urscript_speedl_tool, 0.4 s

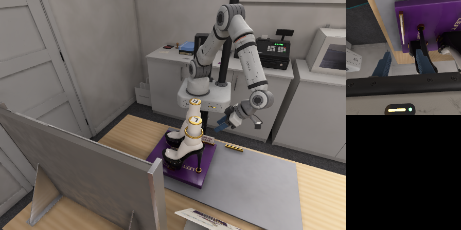R 203 538 642, -57 78 26, -41 0 -91, 50. Base. Camera 702, -1 59 81, 100 2 0

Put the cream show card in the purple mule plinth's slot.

speedl(in_tool([-0.030, 0.000, -0.079, 0.00, 0.00, 0.00]), a=5)
rq_move(139)
set_base([0.000, 0.000, 0.000])
